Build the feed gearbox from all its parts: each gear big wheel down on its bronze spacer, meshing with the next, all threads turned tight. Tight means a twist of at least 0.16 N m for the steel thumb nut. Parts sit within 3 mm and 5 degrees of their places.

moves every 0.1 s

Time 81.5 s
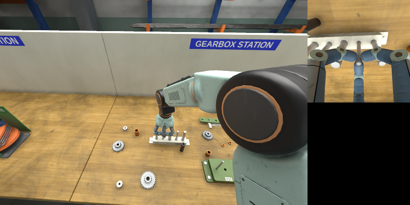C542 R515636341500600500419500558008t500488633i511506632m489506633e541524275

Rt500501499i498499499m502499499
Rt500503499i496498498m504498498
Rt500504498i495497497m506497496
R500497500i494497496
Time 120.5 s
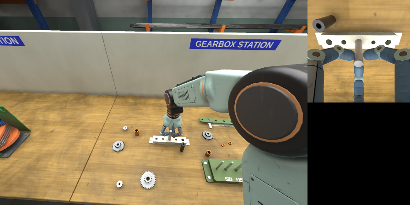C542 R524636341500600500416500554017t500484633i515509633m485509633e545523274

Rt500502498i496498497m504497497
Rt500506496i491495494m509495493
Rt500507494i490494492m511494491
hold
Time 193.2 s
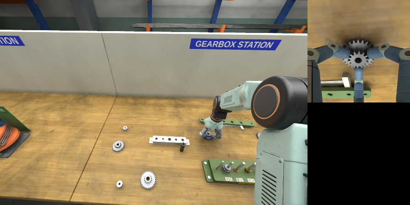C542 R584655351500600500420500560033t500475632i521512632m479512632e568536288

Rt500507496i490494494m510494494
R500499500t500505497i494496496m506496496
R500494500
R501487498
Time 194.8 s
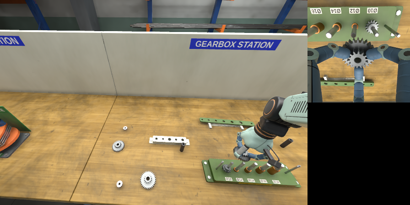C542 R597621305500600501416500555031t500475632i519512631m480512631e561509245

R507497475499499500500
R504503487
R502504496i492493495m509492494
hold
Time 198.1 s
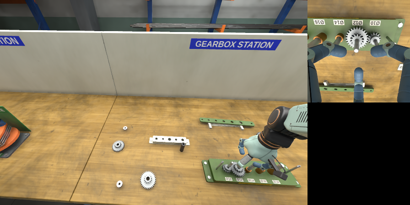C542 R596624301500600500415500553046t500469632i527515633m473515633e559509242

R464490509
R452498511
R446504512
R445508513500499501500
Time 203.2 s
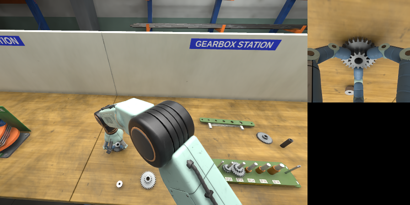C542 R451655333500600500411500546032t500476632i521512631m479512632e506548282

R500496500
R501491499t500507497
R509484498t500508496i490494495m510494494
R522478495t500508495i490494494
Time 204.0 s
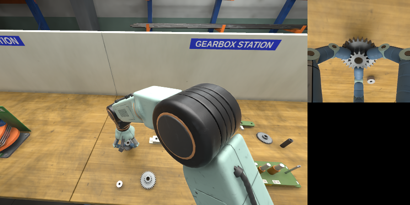C542 R470643329499600500411499546031t500476632i521512631m480512632e520532276

R551486489500501499500
R551486489
R551487489499501500500
R551487489
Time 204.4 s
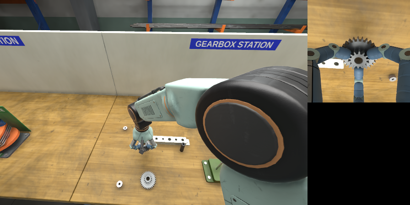C542 R492638324499600500412499548031t500477632i521512631m480512632e533522269

R551487489500501499500
R550487489500501499500
R551487489
R551487489499501499500
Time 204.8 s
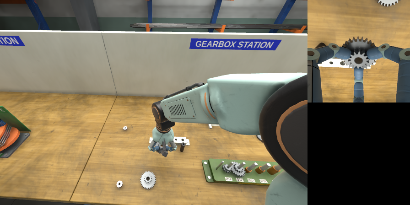C542 R514633320499600500413499549031t500477632i521512631m480512632e545515259

R551486489
R550487489500501499500
R551487489500501499500
R551487490
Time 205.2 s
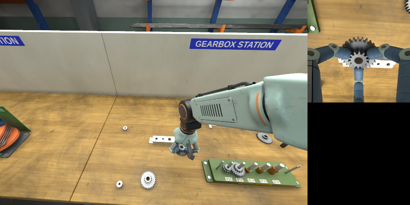C542 R536628315500600500413500550031t500477632i521512631m480512632e553510249

R551486490500501500500
R551487489500502500500
R551487489
R550487490t500509494i491493494
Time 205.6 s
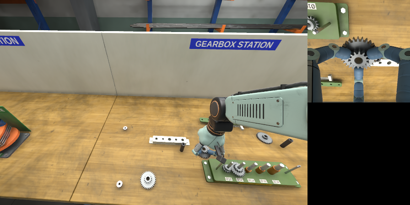C542 R559622310499600501414499551031t500476632i521512631m480512632e556508240

R551487490499501499500
R551487490
R552488490500501499500
R552489490
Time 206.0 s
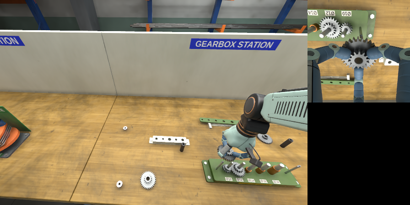C542 R581617305499600500415499553031t500477632i521512632m480512632e556507237

R552491490500501499500
R553495490
R549503491499501499500
R543511492i490493495m509493495
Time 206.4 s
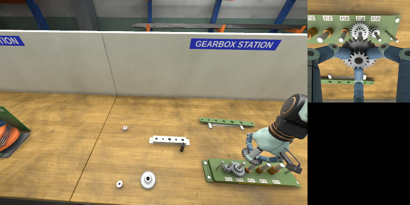C542 R603616301499600500416499554031t500477632i521512631m480512632e559508241

R530515494500501499500
R515515497
R505511500
hold
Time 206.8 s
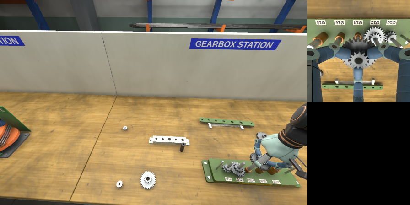C542 R611622299500600500416499554031t500477632i521512632m479511632e564510246

hold
hold
R500504500
R501510500500499499500
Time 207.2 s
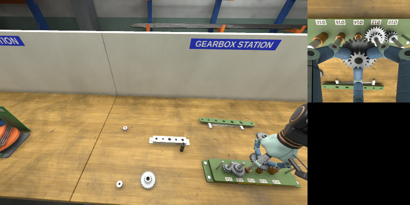C542 R611622299500600500416500554031t500477632i521512632m479511632e564510246

R501513500m510495495
R500514500
R500515500
R500517500
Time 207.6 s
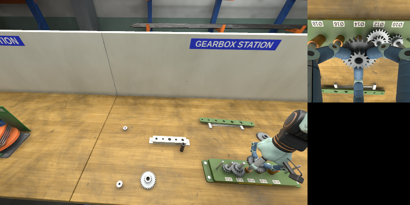C542 R611630299501600500416501554031t500477632i521512632m479512632e567511249

R500521500
R500522500
R500519500
R499514500
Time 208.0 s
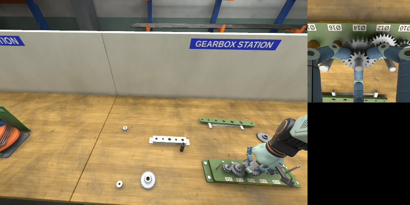C542 R611639299501600500416501554031t500477632i521512632m479512632e570514254

R499510500500500500500
R500508500
R501505500
R500501499
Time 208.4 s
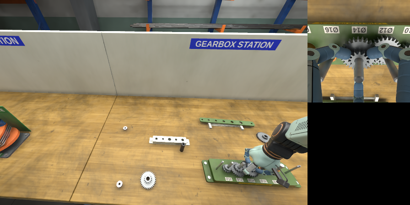C542 R611643300501600500416501554031t500477631i521512632m479512632e572515257

hold
hold
Rt500508495i491495495m509495496
R500500500500500501500t500503498i496498498m504498498
Rt500499500i501500500m499500500
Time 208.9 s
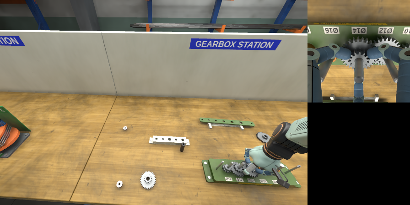C542 R611643299500600500416500554032t500477631i521512632m479512632e572515257

R500499500t500497500i502501500m498501500
R500493500t500495500i504502500m496502500
R500486500t500492500i506504500m494504500
R500476500t500494501i505503500m495503500
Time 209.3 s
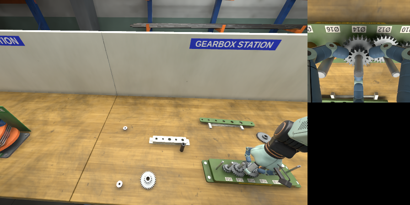C542 R611640299500600500416500554041t500471632i525514632m475514632e571514255

R500467500i503502500m497502500
R499463500
R496465500
R484473499
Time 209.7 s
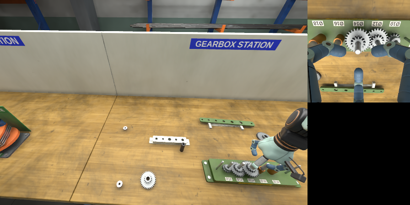C542 R611625299500600500416500554048t500468633i528516632m472516633e565510247

R469483498500501500500
R455494497
R448503497500501500500
R445509497
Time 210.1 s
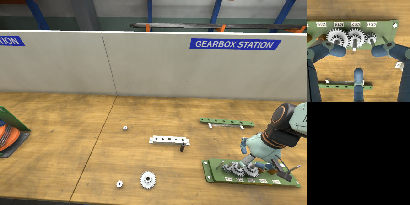C542 R593621298501600500416501555048t500468633i528516632m472516633e557508237

R445512496500501501500
R445512496500502501500
R445513497
R446513497500501501500
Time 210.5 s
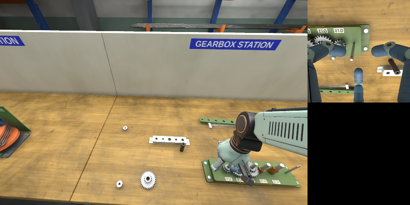C542 R569626296501600500417501556048t500468633i528516632m472516633e555507232

R446513497500501501500
R444514497500501501500
R444514497500501501500
R445514497500501501500
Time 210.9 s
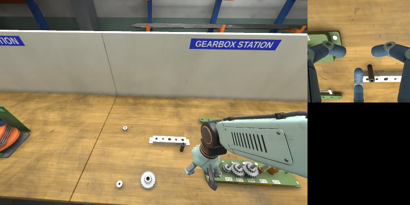C542 R545632295502600500418501558048t500468633i528516632m472516633e556507235

R444513496500501501500
R444513496500501502500
R445514497500502502500
R444514497
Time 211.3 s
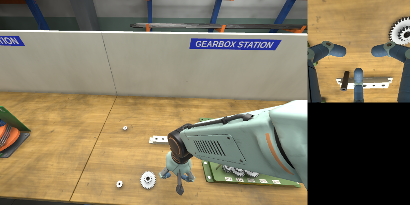C542 R522637293501600500420501559048t500468633i528516632m472516633e551509244

R444514497500501501500
R448515497500501501500
R455516497
R468515498
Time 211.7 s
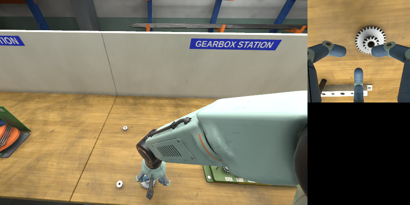C542 R500643291501600500420501560048t500468633i528516632m472516633e540513254

R482512499
R493507500500501501500
hold
R500500500
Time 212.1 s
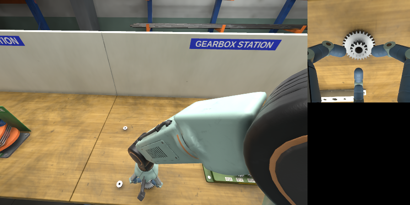C542 R495647291500600500421500561048t500468633i528516632m472516633e536515257

hold
R500501500
R500505500
R500510500
R500515501
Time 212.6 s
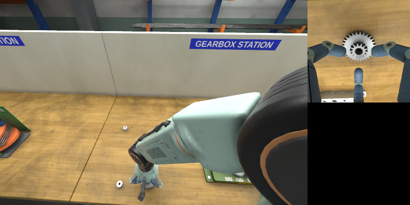C542 R495649291500600500421500561048t500468633i528516632m472516633e535516258

R500517500
R500515500
R500511500
R500506500
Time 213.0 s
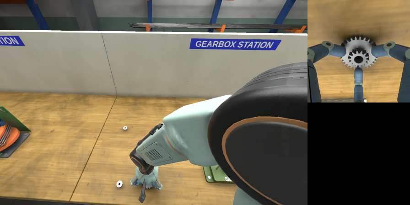C542 R495655291500600500421500561048t500468633i528516632m472516633e531519262

R500502500
hold
hold
Rt500510500i491495500m509495500
Rt500503500i496498499m504498499
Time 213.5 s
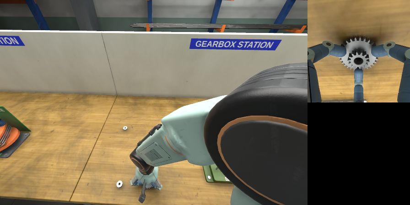C542 R495656291500600500421500561045t500470633i527515633m473515633e531519262

Rt500503500i497498500m503498500
Rt500505500i496498500m504498500
Rt500504499i496498499m504498499
Rt500507497i492495496m508495496
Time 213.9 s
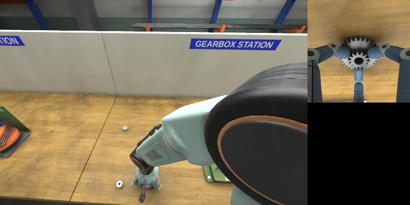C542 R495656291500600500421500561033t500476633i522512632m478512633e531519262

Ri492496495m508495495
Rt500505497
R500496500t500506497i492496496m509495495
R500490500
R503478500t500506497i491495495m510495495
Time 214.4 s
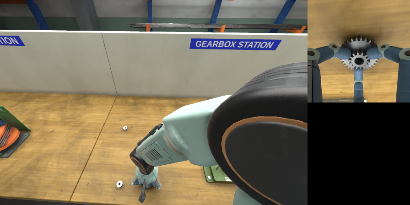C542 R495654291500600500421500561031t500477632i521512632m479511632e532518261

R508465500t500507496i489494494m511494494
R517457501t500508495i488494493m512494493
R528457501500499500500t500508496
R538462502
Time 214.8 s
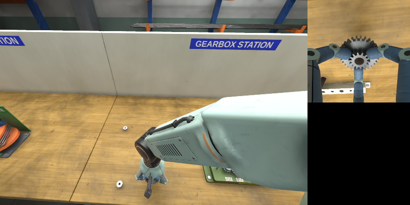C542 R502638292500600500420500561030t500477632i520511632m480511632e544511249

R544469502
R548475503500499500500
R552480503
R553485502499499499500
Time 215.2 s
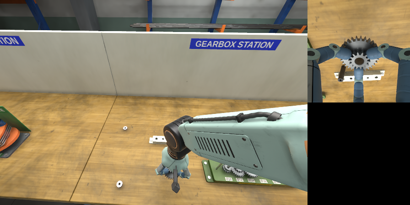C542 R523626293499600501420499560030t500477632i521511632m480512632e556507235

R554488502
R555491504500499499500
R556493503
R556494503500499499500
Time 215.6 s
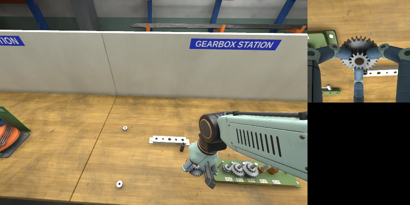C542 R546622294499600500419499558030t500477632i521511632m480512632e557506226

R556496503500499499500
R556497503
R557498503500499498500
R556498503
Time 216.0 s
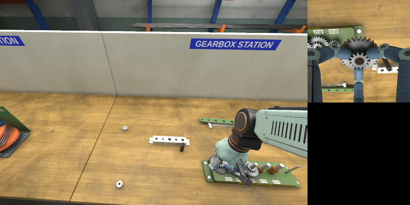C542 R570621296499600500418499557030t500477632i521511632m480512632e554506228

R556497503500499499500
R557497504500499499500
R557498504500499499500
R556498503500499499500
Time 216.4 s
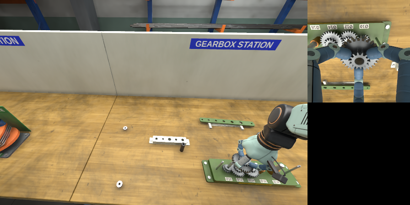C542 R594620297499600500417499556030t500477632i521511632m480512632e556508237

R557498503
R555500503500499499500
R549502503
R540504502
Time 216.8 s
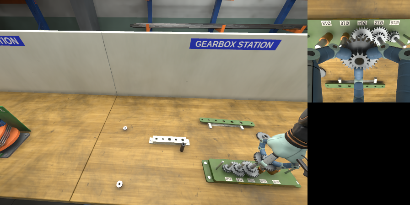C542 R617620298499600500416499555030t500477632i521511632m480512632e566510246

R526506501
R513505500
R505502500500499499500
hold
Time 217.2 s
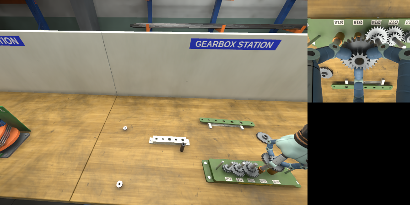C542 R624622299499600500416499554030t500477632i521511632m480512632e570512250

R500499500500500499500
hold
Ri487495493
R500501500
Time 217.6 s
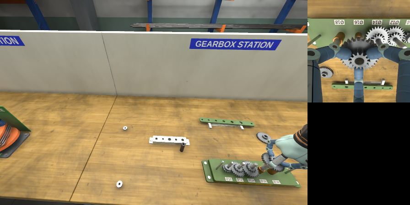C542 R624622299500600500416500554030t500477632i520512632m480512632e570512250

R501506500500501500500
R501510500
R501512499500501500500
R500513499
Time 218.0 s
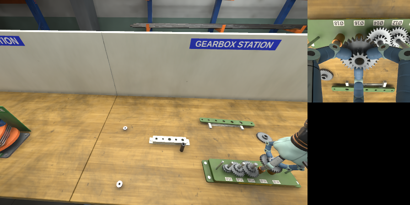C542 R625627299500600500417500555030t500478632i520512632m480512632e572513252

R500513500
R500514500
R500516500
R500516500
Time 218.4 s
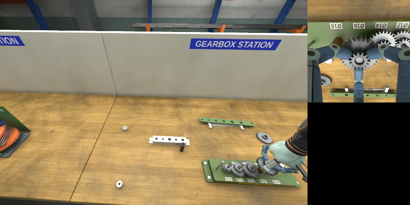C542 R625633299500600500417500555030t500478632i520512632m480512632e575515255

R500513500
R500510500
R500508500
R499506500
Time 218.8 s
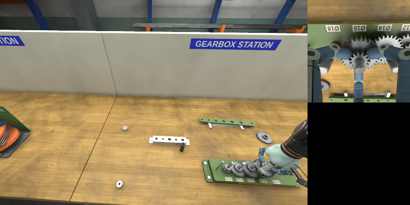C542 R625639299500600500417500555030t500478632i520512632m480512632e577516257

R500502500
hold
hold
R500500500t500505498i491496495m510496495
Rt500502499i497498498m504498498
